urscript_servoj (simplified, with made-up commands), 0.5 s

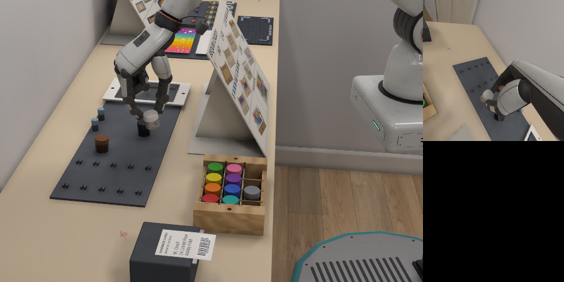R joints -5 30 90 2 36 -28, 737 97 134, -12 -2 -99, 96 26 -12, 12, tips 21 43 176, 22 89 178, 10 64 89, -14 60 80, -31 59 72. Torso joints 523. Base. Camera 801 1549 859, -13 -86 -49, -99 13 2
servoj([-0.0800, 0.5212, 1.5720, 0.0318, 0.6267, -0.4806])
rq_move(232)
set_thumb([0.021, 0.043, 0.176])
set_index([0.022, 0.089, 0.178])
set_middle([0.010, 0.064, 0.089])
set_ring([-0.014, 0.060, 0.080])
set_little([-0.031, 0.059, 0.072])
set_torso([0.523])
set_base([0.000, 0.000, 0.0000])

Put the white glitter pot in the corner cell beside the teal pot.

servoj([-0.2908, 0.3806, 1.8087, -0.4881, 0.4840, 0.4683])
rq_move(255)
set_thumb([0.022, 0.055, 0.173])
set_index([0.024, 0.077, 0.175])
set_ring([-0.015, 0.060, 0.079])
set_little([-0.030, 0.058, 0.072])
set_base([0.000, 0.000, 0.0002])
